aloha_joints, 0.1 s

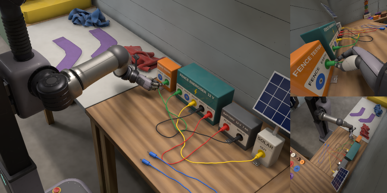R joints 95 -4 36 72 63 92 40, 600 -98 55, 88 -27 -38, -31 -95 -4, 0, tips 5 38 103, 13 49 106, 5 37 53, -9 36 47. Torso joints 761. Base. Camera -261 -984 974, 51 59 -63, 76 -65 0
[1.666, -0.071, 0.631, 1.250, 1.093, 1.604, 0.702, 0.00, 0.005, 0.038, 0.103, 0.013, 0.049, 0.106, 0.005, 0.037, 0.053, -0.009, 0.036, 0.047, 0.761, 0.000, 0.000, 0.000]

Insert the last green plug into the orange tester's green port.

[1.637, -0.083, 0.622, 1.160, 1.071, 1.557, 0.656, 0.00, 0.017, 0.062, 0.090, 0.019, 0.018, 0.090, 0.005, 0.037, 0.053, -0.009, 0.035, 0.048, 0.761, 0.000, 0.000, 0.000]
